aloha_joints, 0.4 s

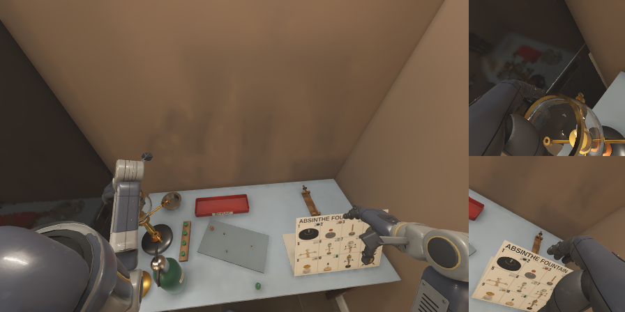R joints 49 22 -37 129 27 -108 -4, 402 -233 476, 0 0 -100, 98 20 0, 96, tips 15 -12 123, 21 106 124, 4 106 125, -13 107 122, -28 104 102. L joints 70 23 -40 102 -18 -100 55, 349 529 384, 0 1 -100, 3 -100 -1, 96, tips 15 14 122, 22 -109 123, 4 -105 125, -12 -103 121, -28 -101 104. Torso joints 832. Base. Head 18 43. Camera 112 25 959, 70 22 -68, 30 -95 0
[1.229, 0.400, -0.693, 1.773, -0.318, -1.738, 0.964, 1.00, 0.015, 0.014, 0.122, 0.022, -0.109, 0.123, 0.004, -0.105, 0.125, -0.012, -0.103, 0.121, -0.028, -0.101, 0.104, 0.861, 0.386, -0.654, 2.252, 0.473, -1.880, -0.065, 1.00, 0.015, -0.012, 0.123, 0.021, 0.106, 0.124, 0.004, 0.106, 0.125, -0.013, 0.107, 0.122, -0.028, 0.104, 0.102, 0.832, 0.000, 0.000, 0.000, 0.308, 0.746]

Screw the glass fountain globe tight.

[1.275, 0.373, -0.694, 1.802, -0.263, -1.679, 0.831, 0.95, 0.015, -0.025, 0.127, 0.021, -0.089, 0.128, 0.004, -0.095, 0.126, -0.012, -0.099, 0.122, -0.028, -0.101, 0.104, 0.860, 0.387, -0.654, 2.253, 0.473, -1.881, -0.064, 1.00, 0.015, -0.012, 0.123, 0.021, 0.106, 0.124, 0.004, 0.106, 0.125, -0.013, 0.107, 0.122, -0.028, 0.104, 0.102, 0.832, 0.000, 0.000, 0.000, 0.308, 0.746]
